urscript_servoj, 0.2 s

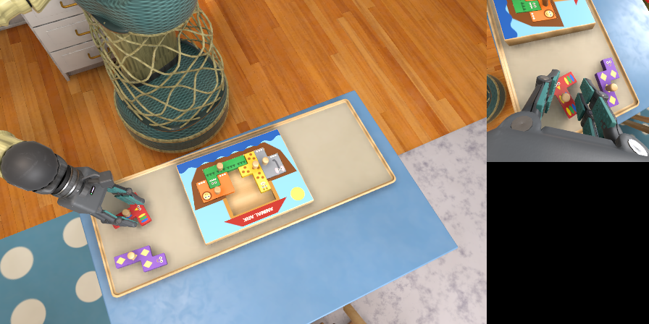R joints 156 93 33 116 -82 -66 -11, 646 -504 894, 45 31 -84, 58 -82 0, 40. Torso joints 483. Camera 960 -483 1694, -26 29 -92, 68 73 4
servoj([2.7162, 1.6159, 0.5744, 2.0256, -1.4389, -1.1523, -0.1957])
rq_move(163)
set_torso([0.483])

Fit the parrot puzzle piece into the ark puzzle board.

servoj([2.7161, 1.6168, 0.5735, 2.0234, -1.4377, -1.1519, -0.1985])
rq_move(254)
